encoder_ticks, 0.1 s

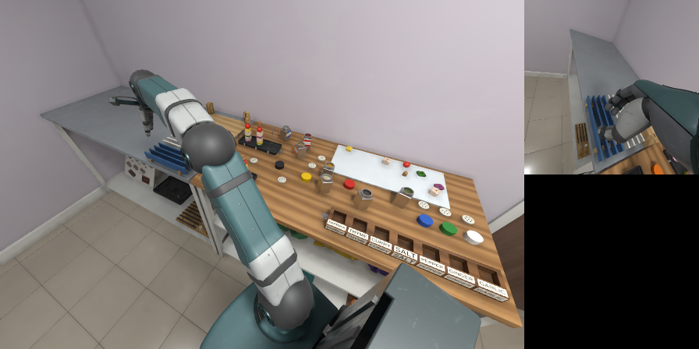R joints 2 37 56 47 25, 781 2 1125, 11 25 -96, 93 -38 0, 32, tips 15 23 124, 24 70 125, 6 71 125. Torso joints 565. Base. Head -42 44. Camera 1 118 1521, 54 -48 -69, -67 -74 0
2072,2465,2684,2588,2336,32,15,23,124,24,70,125,6,71,125,565,0,0,2048,1572,2548

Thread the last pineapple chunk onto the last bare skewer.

2072,2465,2684,2587,2336,32,15,24,124,24,71,126,6,71,125,565,0,0,1974,1572,2548
